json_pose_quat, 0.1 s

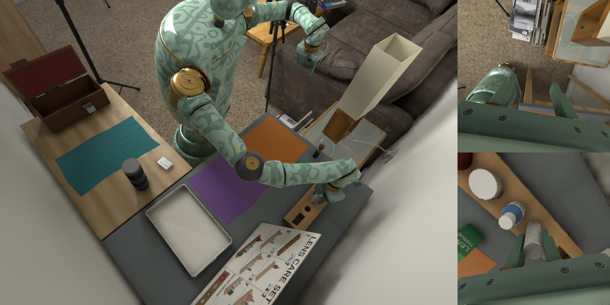R 631 -277 82, 0 0 -100, 59 -81 0, 28. L 422 281 178, 5 9 -99, 89 -45 1, 60. Base. Camera 394 -741 935, -15 51 -85, 93 37 6
{"right": {"position": [0.631, -0.277, 0.082], "rotation": [0.001, 0.950, 0.312, 0.001], "gripper": 0.028}, "left": {"position": [0.422, 0.281, 0.178], "rotation": [0.025, -0.852, -0.522, -0.046], "gripper": 0.060}, "base": [0.000, 0.000, 0.000]}

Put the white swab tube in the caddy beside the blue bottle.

{"right": {"position": [0.632, -0.276, 0.071], "gripper": 0.024}}
